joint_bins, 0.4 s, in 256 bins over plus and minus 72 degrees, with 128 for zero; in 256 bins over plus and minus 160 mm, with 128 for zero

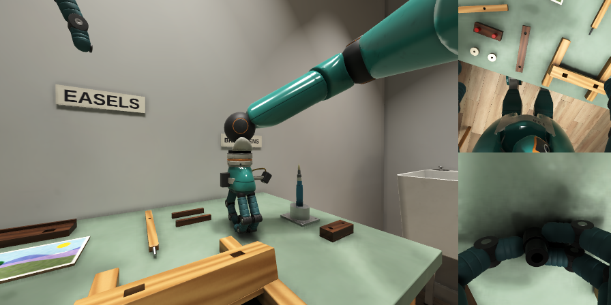R joints -47 122 55 116 98 -61 -114, 404 -360 1, 0 0 -100, -92 39 0, 11, tips 0 -16 129, 12 14 130, -12 10 130. L joints 151 43 -84 82 -54 99 -15, 439 -15 325, 0 0 -100, 0 -100 0, 126, tips 0 75 145, 12 -74 147, -12 -74 147. Torso joints 385. Base. Camera 158 -65 182, 69 -73 -1, -73 -69 0

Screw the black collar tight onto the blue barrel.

136 123 131 130 133 117 126 0 128 129 128 128 126 127 128 126 128 128 128 128 128 128 128 128 255 128 128 128 128 128 128 128 128 128 128 128 128 128
